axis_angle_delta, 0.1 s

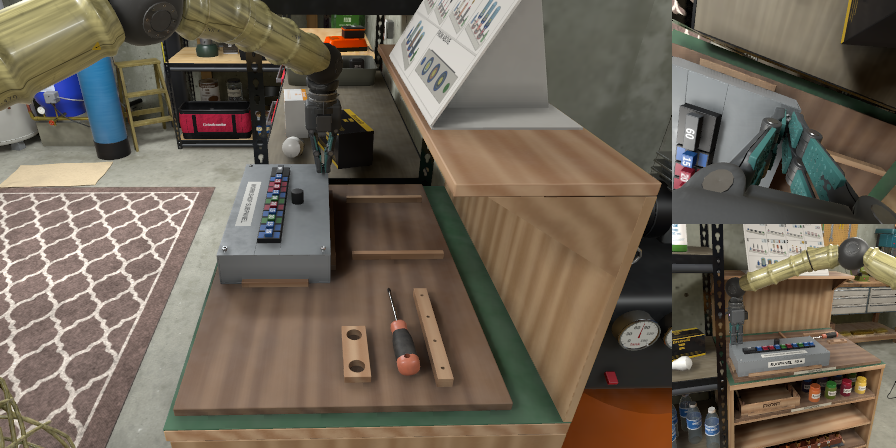R 924 145 96, 0 0 -100, 93 -36 0, 8. Camera 471 -843 558, 38 77 -50, 90 -44 1

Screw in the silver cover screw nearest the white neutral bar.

position: -0.4 0.1 -0.1; rotation: 0.00 0.00 -1.00 18.0; gripper: 0.0
